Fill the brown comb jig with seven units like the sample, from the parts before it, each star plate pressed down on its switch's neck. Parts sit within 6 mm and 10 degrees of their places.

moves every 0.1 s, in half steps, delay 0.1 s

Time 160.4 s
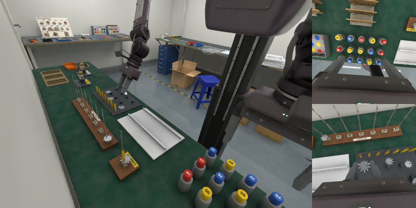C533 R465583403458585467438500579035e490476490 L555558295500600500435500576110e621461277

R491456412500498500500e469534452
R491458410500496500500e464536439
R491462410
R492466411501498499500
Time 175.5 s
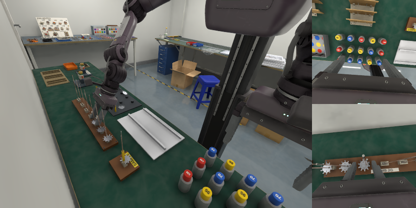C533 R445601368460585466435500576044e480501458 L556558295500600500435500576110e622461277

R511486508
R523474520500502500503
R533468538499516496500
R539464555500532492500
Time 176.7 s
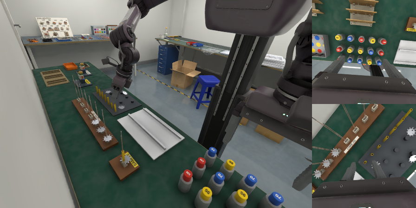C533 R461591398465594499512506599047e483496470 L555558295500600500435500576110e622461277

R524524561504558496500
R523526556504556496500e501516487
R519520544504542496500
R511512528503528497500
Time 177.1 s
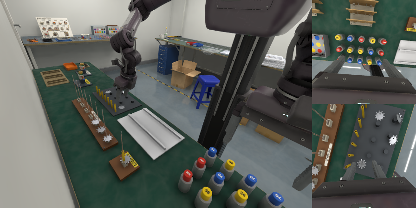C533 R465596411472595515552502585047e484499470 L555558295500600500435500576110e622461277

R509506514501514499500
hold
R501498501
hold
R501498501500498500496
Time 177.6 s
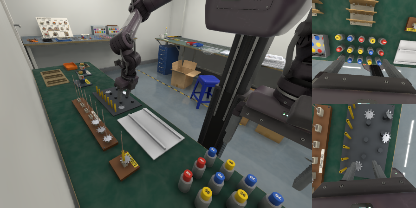C533 R467598413474595518559501580047e484500469 L555558295500600500435500576110e622461277

R501498499499492501500
R501498499500484503500
R501500496499470504500
R501500493496456504500
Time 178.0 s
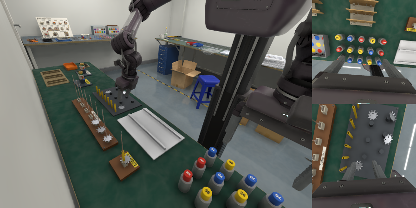C533 R466598413472595516554501584047e484499471 L555558295500600500435500576110e622461277

R501498493496450504500
R503498494496448504500
R501500493496446507500
R500500492497446509500
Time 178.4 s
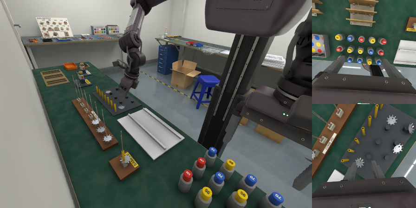C533 R466598411465594500515505599043e486493477 L556558295500600500435500576110e622461277

R500498492499448510500
R500498492497448511500
R501498490497448514500
R501498493499448516500
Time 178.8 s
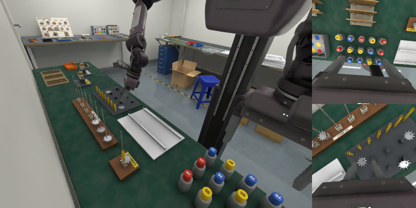C533 R466598409461591484475506597043e487487483 L555558295500600500435500576110e622461277

R501498493500450517500
R500498492499454516500
R501498493499466513500
R501500499500478508500
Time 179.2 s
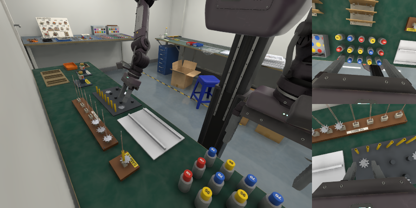C533 R466598407459586471445502583043e489485486 L555558295500600500435500576110e622461277

R501500499
R501498499499496501500
hold
hold
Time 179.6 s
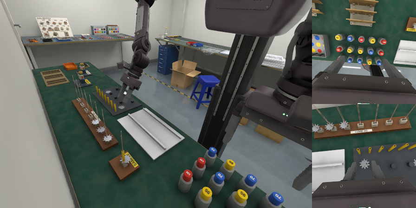C533 R466598407459585466436500577043e489484487 L555558295500600500435500576110e622461277

R500508500
R499518499
R496530496
R493538496500502500500
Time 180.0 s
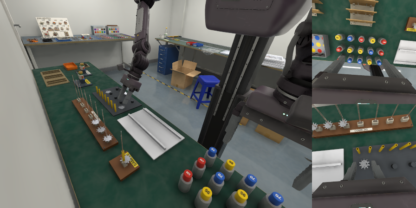C533 R465601407459585466436500577043e489486486 L555558295500600500435500576110e622461277

R497534497
R503522500
R504510501
R501500501
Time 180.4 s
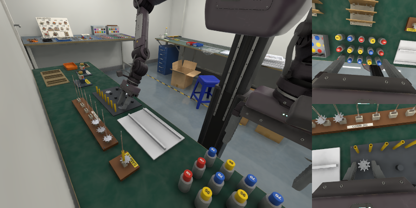C533 R465607406459585466437500578043e489491483 L555558295500600500435500576110e622461277

R501500501
hold
R501500501500500500479
hold
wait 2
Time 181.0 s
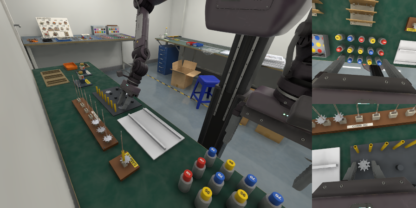C533 R465607406459585466437500577043e489491483 L556558295500600500435500576110e622461277

hold
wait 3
R503500500500500500521
hold
hold
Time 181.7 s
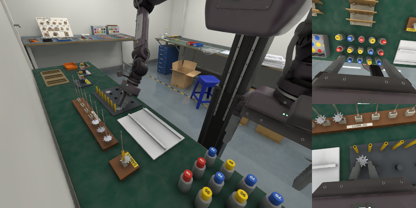C533 R464607406459585467437500578022e489491483 L555558295500600500435500576110e622461277

hold
R503500497
hold
R500496500
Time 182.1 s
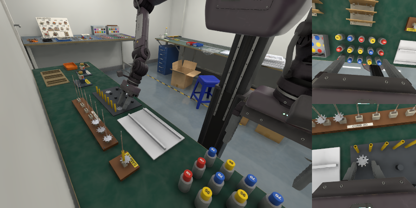C533 R465607406459585466437500577043e489491483 L556558295500600500435500576110e622461277

R500488500
R503474503500500500500
R507460507
R510458507
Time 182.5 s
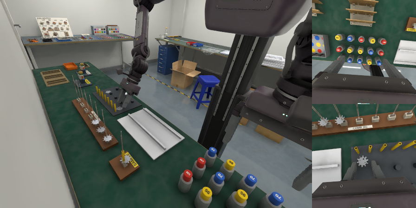C533 R465604406459585467437500577043e489489484 L555558295500600500435500576110e622461277

R509470506
R506484503
R503492500
hold
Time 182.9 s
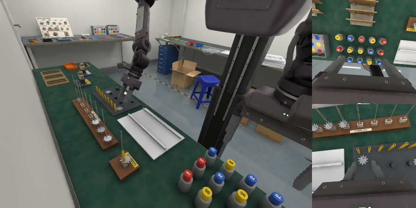C533 R466598407459585467437500577043e489484487 L556558295500600500435500576110e622461277

hold
hold
R501500501503498497503
R501500499507496493500
R497500494513496487500
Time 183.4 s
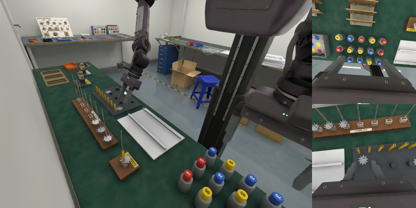C533 R466598407459585467437500577043e489484487 L555558295500600500435500576110e622461277

R497500494518494482500
R497500494521492479500
R497500494522492477500
R496500496524492476500e473522454
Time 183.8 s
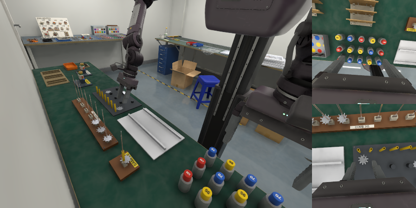C533 R465598406470592475433499574046e487485483 L555558295500600500435500576110e622461277

R496500496524492476500
R497500494522492477500
R499500496520492477500
R500498497514494483500
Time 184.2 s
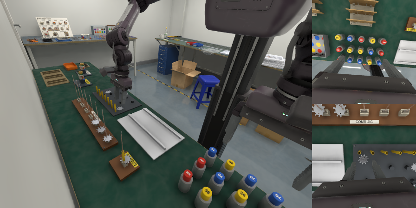C533 R464599404491599492428499569046e482490473 L555558295500600500435500576110e622461277

R501498499510496490500
hold
hold
hold
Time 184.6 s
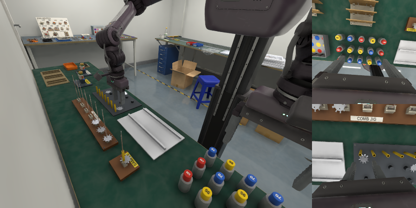C533 R463599404500600500426500567046e479493467 L555558295500600500435500576110e622461277

hold
R500508500
R500518500
R501532501
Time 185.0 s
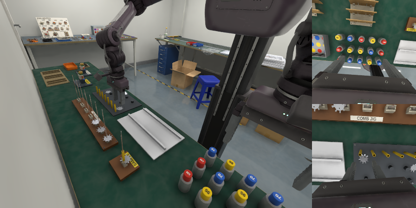C533 R463599404500600500426500567046e479493467 L556558295500600500435500576110e622461277

R503540500
R503534500
R501522501
R501510501
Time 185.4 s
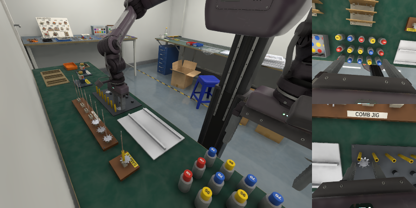C533 R463607404500600500426500567046e480497464 L555558295500600500435500576110e622461277

hold
hold
R501500501500500500478
hold
hold
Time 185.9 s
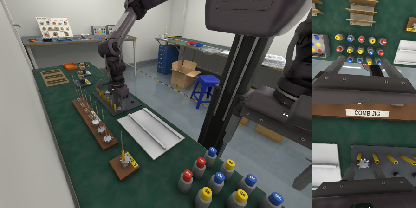C533 R463609404500600500426500567046e480497464 L555558295500600500435500576110e622461277

hold
hold
hold
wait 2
R503484500
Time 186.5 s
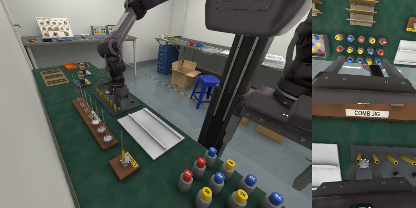C533 R463609404500600500426500567036e480497464 L555558295500600500435500576110e622461277

R504468501
R500460506500510500500
R500462511500524500500
R500474517500540500500
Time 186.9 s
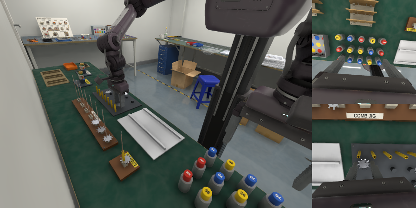C533 R463602405500600500430500571036e480495466 L555558295500600500435500576110e622461277

R500490523500550500500
R500498523500554500500
R499500524500556500500
R500500523500556500500
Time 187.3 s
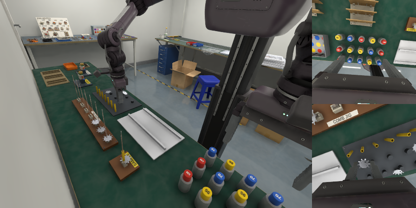C533 R463600409500600500461500592036e481493470 L555558295500600500435500576110e622461277

R502498524500554500500
R500498525500554500500
R500500523500554500500
R500508520501544501500
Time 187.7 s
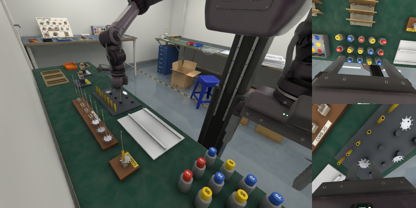C533 R462600414500600500503500600036e483492474 L555558295500600500435500576110e622461277

R500518514501532501500
R501524507500518500500
R501522501500506500510
R501512501
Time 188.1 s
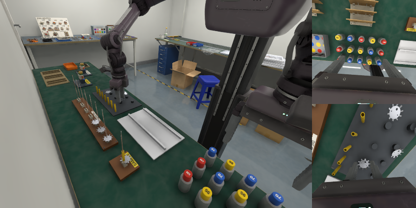C533 R462604417500600500524500597036e484493475 L555558295500600500435500576110e622461277

hold
hold
hold
hold
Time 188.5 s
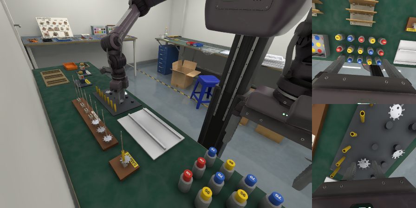C533 R462605417500600500524500597046e484494475 L555558295500600500435500576110e622461277

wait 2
R503500500500494503500
R503500500500486508500
R501498501502474516500
R500496500502464521500
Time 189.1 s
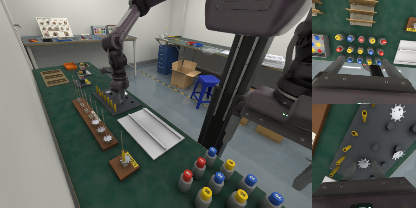C533 R462606417498600501521500598046e484493475 L555558295500600500435500576110e622461277

R500498500500458525500
R503498500499456527500
R501498501496456527500
R499500499493456527500
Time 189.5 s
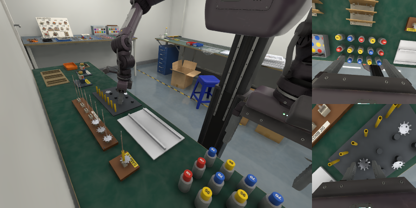C533 R462606417479598497488500599046e486491479 L555558295500600500435500576110e622461277

R499500499492456526500
R499498499490456524500
R499498499489456523500
R499498499487460521500
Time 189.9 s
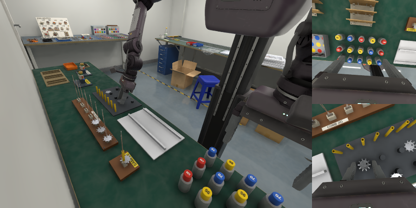C533 R461606416464592482456500590046e488487485 L555558295500600500435500576110e622461277

R499496499487470516500
R501496499493482510476
R500498500497492506500
hold
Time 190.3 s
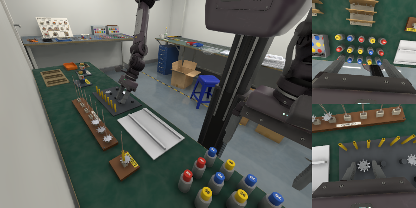C533 R461605416460585467436500577046e490485487 L555558295500600500435500576110e622461277

hold
hold
hold
hold
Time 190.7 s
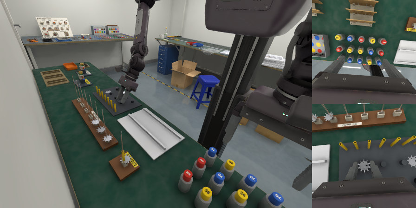C533 R461605416459585466435500576035e490485487 L555558295500600500435500576110e622461277

hold
R501480499
R500460494
R489440477
R476424456
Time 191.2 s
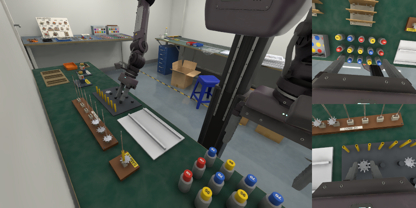C533 R460600415459585466436500576035e490482488 L555558295500600500435500576110e622461277

R466416444
R463418435
R460424432
R459428428
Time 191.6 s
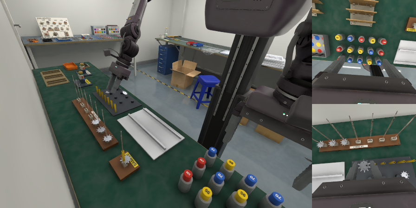C533 R454584404459585466435500576035e490477489 L555558295500600500435500576110e622461277

R459432428e473518462
R460440432e469516455
R469456446
R481472465
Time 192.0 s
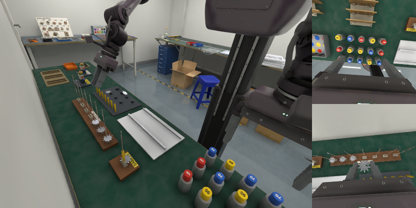C533 R443568386459585466435500576035e484480482 L555558295500600500435500576110e622461277

R493484484
hold
hold
hold
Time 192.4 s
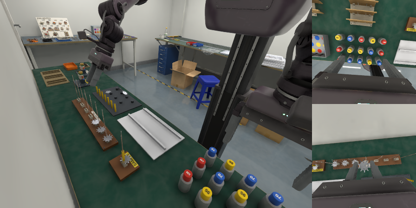C533 R441565383459585466435500576035e482481478 L556558295500600500435500576110e622461277

R490500487
R477500478
R476502476500498500500
R482504482
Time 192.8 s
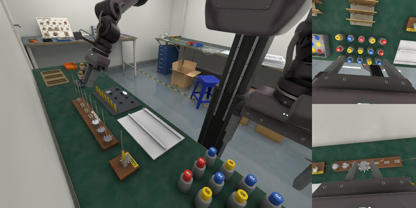C533 R438566380460585466435500576035e481483476 L555558295500600500435500576110e622461277

R491508492
R500514500
R503518503
R501520501
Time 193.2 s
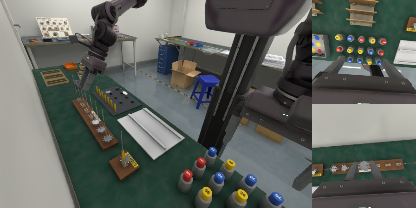C533 R436569378460585466435500576035e480485473 L555558295500600500435500576110e622461277

R500522503
R499522504
R500524506
R503530503
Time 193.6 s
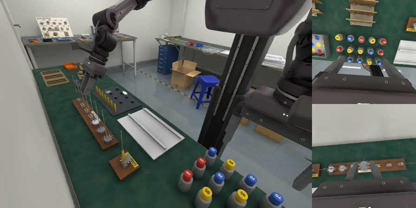C533 R435573379460585466435500576035e480487473 L555558295500600500435500576110e622461277

R503542500
R504552499
R504562499
R501570501
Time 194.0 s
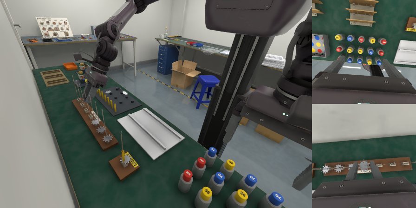C533 R435582378460585466435500576035e480491470 L555558295500600500435500576110e622461277

R501564501
R504554501
R503540500
R501526501
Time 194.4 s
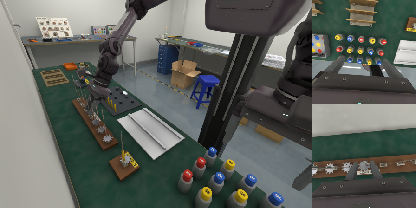C533 R436598378460585466435500576035e481497466 L555558295500600500435500576110e622461277

R501516501
R503512503500500500510
R504506501500500500509
hold
